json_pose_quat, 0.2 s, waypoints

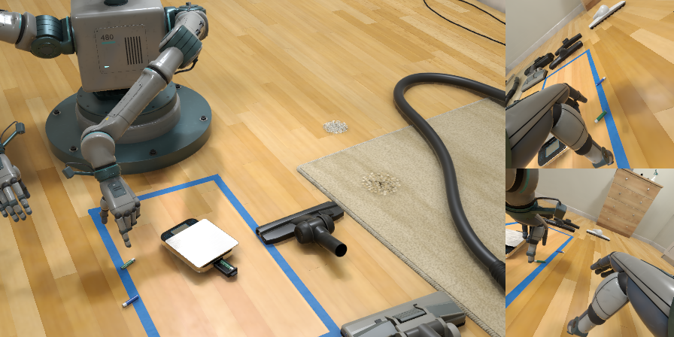R 543 -288 146, 17 34 -92, 98 8 21, 93, tips 15 -10 122, 21 103 119, 4 105 123, -13 105 119, -28 101 98. L 635 -79 88, -3 -9 -100, -90 -44 6, 65, tips 17 10 122, 16 -103 119, 6 -37 90, -9 -33 83, -18 -34 73. Camera 1948 -43 1154, -80 19 -57, 23 97 0
{"right": {"position": [0.543, -0.288, 0.146], "rotation": [0.053, -0.652, -0.732, -0.188], "gripper": 0.093, "thumb": [0.015, -0.010, 0.122], "index": [0.021, 0.103, 0.119], "middle": [0.004, 0.105, 0.123], "ring": [-0.013, 0.105, 0.119], "little": [-0.028, 0.101, 0.098]}, "left": {"position": [0.635, -0.079, 0.088], "rotation": [0.046, 0.849, -0.527, 0.013], "gripper": 0.065, "thumb": [0.017, 0.010, 0.122], "index": [0.016, -0.103, 0.119], "middle": [0.006, -0.037, 0.090], "ring": [-0.009, -0.033, 0.083], "little": [-0.018, -0.034, 0.073]}}

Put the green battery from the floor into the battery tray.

{"left": {"position": [0.643, -0.071, 0.069], "rotation": [0.025, 0.854, -0.519, 0.005], "gripper": 0.048, "thumb": [0.015, -0.002, 0.122], "index": [0.015, -0.092, 0.122], "middle": [0.006, -0.036, 0.087], "ring": [-0.008, -0.032, 0.078], "little": [-0.018, -0.033, 0.071]}}
